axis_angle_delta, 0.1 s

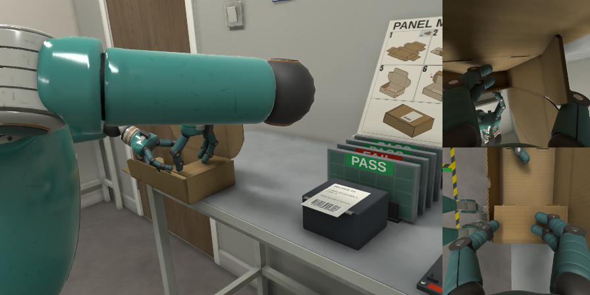R 440 24 892, -1 37 -93, 100 6 2, 57, tips 0 -38 145, 12 39 146, -12 32 145. L 498 196 834, 40 -80 -46, 92 34 20, 82, tips 0 53 145, 12 -47 146, -12 -45 147. Base. Camera -35 -686 1192, 60 74 -31, 76 -65 -9

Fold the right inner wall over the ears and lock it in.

right position: 1.8 -0.6 -0.4; rotation: 0.11 -0.19 -0.98 14.4; gripper: 7.2; thumb: 0.0 -0.6 0.0; index: 0.0 0.5 0.0; middle: 0.0 1.5 0.1
left position: -0.4 0.3 -1.7; rotation: 0.90 -0.44 -0.06 2.4; gripper: 6.7; thumb: 0.0 -0.9 0.1; index: 0.0 0.3 0.1; middle: 0.0 0.2 0.0
base: 0.0 0.0 0.0
